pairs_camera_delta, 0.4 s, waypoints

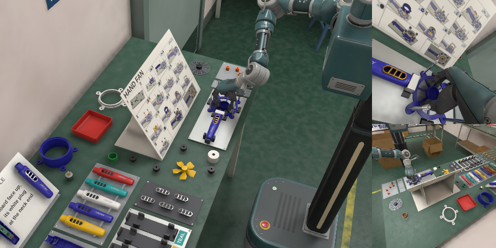R 152 -79 1741, -5 70 72, -87 -38 31, 35, tips 15 19 124, 24 66 126, 6 71 126, -10 40 66, -21 39 59. Base. Camera 1963, 5 -69 -72

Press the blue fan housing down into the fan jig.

position x=+0 y=-2 z=-2 rotation rx=-0.1 ry=+0.0 rz=-0.1 grip=-16 thumb thumb_x=+0 thumb_y=+9 thumb_z=-1 index index_x=-1 index_y=-6 index_z=-1 middle middle_x=+1 middle_y=-6 middle_z=-2 ring ring_x=+0 ring_y=+0 ring_z=-5 little little_x=+1 little_y=+1 little_z=-4 | base forward=+0 left=+0 turn_left=+0.0
